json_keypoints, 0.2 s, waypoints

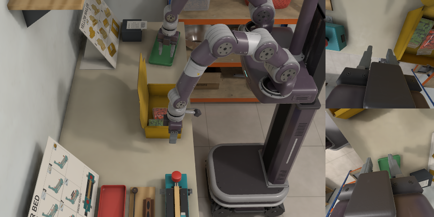R 482 -209 159, 9 -1 -100, 97 -22 9, 46. L 469 281 114, 7 0 -100, -2 -100 0, 42. Base. Camera 532 1272 1344, -2 -68 -73, -100 2 0
{"right": {"points": [471.4, -208.3, 278.4, 450.2, -201.7, 156.0, 514.3, -216.2, 161.8]}, "left": {"points": [460.8, 281.3, 234.2, 468.5, 250.3, 114.4, 469.8, 312.3, 114.5]}, "base": [0.0, 0.0, 0.000]}

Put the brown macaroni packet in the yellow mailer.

{"right": {"points": [469.8, -257.5, 278.3, 449.0, -252.3, 155.8, 513.3, -265.6, 162.0]}, "left": {"points": [460.5, 282.0, 234.2, 468.3, 250.9, 114.5, 469.6, 312.9, 114.5]}, "base": [-0.2, 0.6, 0.000]}
